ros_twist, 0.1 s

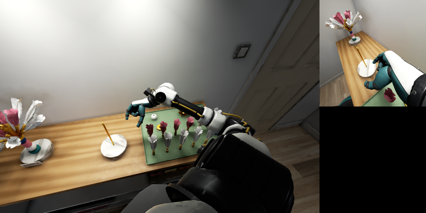R 429 -259 1028, -13 67 -73, 99 10 -9, 44, tips 15 6 124, 15 87 126, 6 44 75, -10 40 66, -21 39 60. Base. Head -46 46. Camera 49 -61 1551, 48 -50 -72, -72 -70 0

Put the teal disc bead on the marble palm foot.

twist: {linear: {x: 0.000, y: 0.000, z: 0.000}, angular: {x: 0.00, y: 0.00, z: 0.00}}
gripper: {position: 0.044}
thumb: {thumb_x: 0.000, thumb_y: 0.000, thumb_z: 0.000}
index: {index_x: 0.000, index_y: 0.000, index_z: 0.000}
middle: {middle_x: 0.000, middle_y: 0.000, middle_z: 0.000}
ring: {ring_x: 0.000, ring_y: 0.000, ring_z: 0.000}
little: {little_x: 0.000, little_y: 0.000, little_z: 0.000}
cmd_vel: {linear: {x: -0.112, y: -0.105}, angular: {z: 0.12}}
head: {pan: 0.00, tilt: 0.00}
